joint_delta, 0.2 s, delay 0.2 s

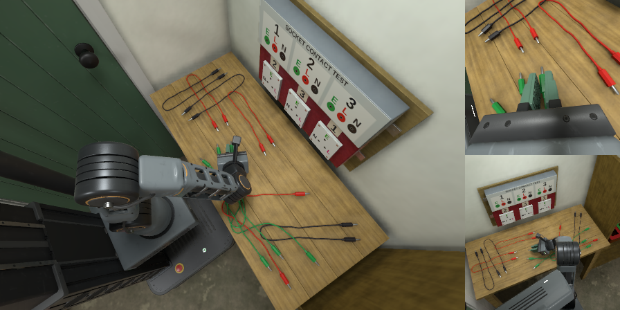R joints 25 13 135 75 62 37, 420 11 808, 40 75 -52, 88 -48 -2, 12. Torso joints 314. Base. Camera 294 -270 1541, 15 33 -93, 82 -56 -7

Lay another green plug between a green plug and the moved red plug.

R577386549534385656489
